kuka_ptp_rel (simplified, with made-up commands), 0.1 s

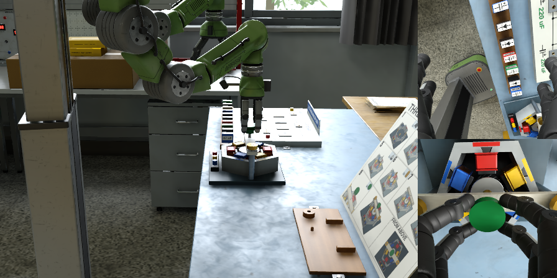R joints -34 1 27 83 124 143 78, 422 35 134, 0 0 -100, 18 98 0, 27, tips 20 -22 146, 18 22 146, -18 19 145, -18 -20 146. L joints 38 -21 78 58 114 155 -133, 390 442 241, 0 0 -100, 88 -48 0, 126, tips 18 74 147, 18 -74 147, -18 -74 147, -18 74 147. Torso joints 806. Base. Camera 66 -1301 574, 16 93 -33, 98 -17 0

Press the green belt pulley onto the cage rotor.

R: PTP_REL {A1 -0.04, A2 -0.62, A3 1.85, A4 -0.14, A5 -1.90, A6 2.40, A7 -1.86}
R: GRIP(53.2)
R: SET_thumb({thumb_x -0.4, thumb_y -5.8, thumb_z 0.6})
R: SET_index({index_x 0.0, index_y 5.8, index_z 0.6})
R: SET_middle({middle_x 0.0, middle_y 6.3, middle_z 0.6})
R: SET_ring({ring_x 0.0, ring_y -5.8, ring_z 0.5})
